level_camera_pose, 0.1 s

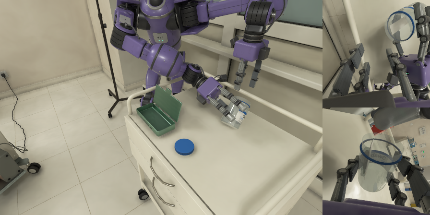R 260 450 558, 58 33 -74, -33 -74 -59, 69. L 305 374 660, 0 100 0, -78 0 -62, 50. Camera 1259, -3 59 81, 100 4 0
R565612389558533426467426441069 L576594415500600500422500438050

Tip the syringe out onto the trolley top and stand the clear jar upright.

R565612389559531426482415450059
